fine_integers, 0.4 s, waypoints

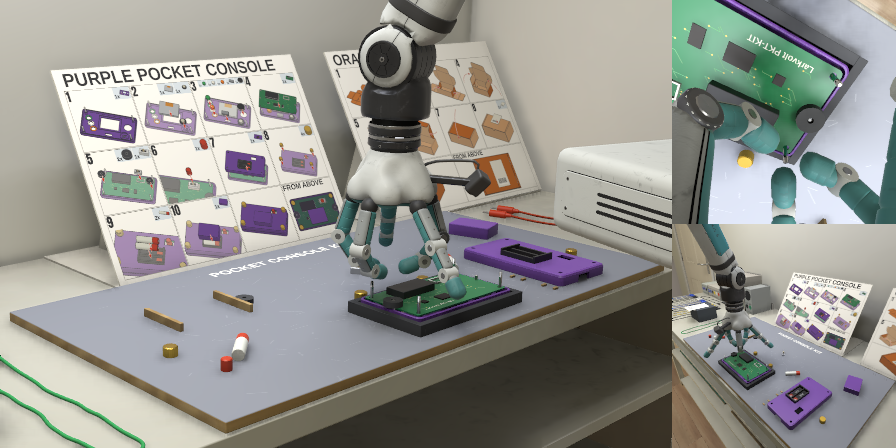R 403 250 61, 0 0 -100, 17 99 0, 23, tips 0 -19 132, 111 -36 131, 11 16 132, -11 15 132, -111 -36 131. Base. Camera -617 859 424, 86 -45 -25, -46 -89 2
40259,25001,6102,-2698,-31270,-70,2251,0,-1920,13191,11077,-3611,13114,1135,1564,13223,-1145,1547,13218,-11055,-3593,13132,0,0,0

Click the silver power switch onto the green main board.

48040,22624,6448,-15240,-27425,-52,2226,0,-1933,13194,11364,-3699,12827,1102,1571,13224,-1116,1587,13219,-11361,-3663,12812,-11,11,0
